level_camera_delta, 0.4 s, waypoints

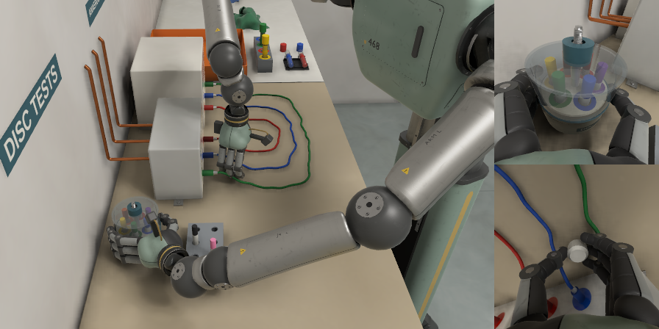R -18 757 954, -1 100 0, -33 -1 -94, 27, tips 0 -21 145, 23 15 145, 0 23 147, -23 16 146. L -229 752 724, -59 25 77, 80 1 60, 100, tips 0 57 145, 23 -58 146, 0 -61 147, -23 -62 147. Base. Camera 790, 1 62 79, 100 -2 0

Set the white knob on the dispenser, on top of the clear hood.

R498415497499483500485t500506498i500500500m500488497r500499500 L500499500500500500480t500478500i500514501m500514501r500513502
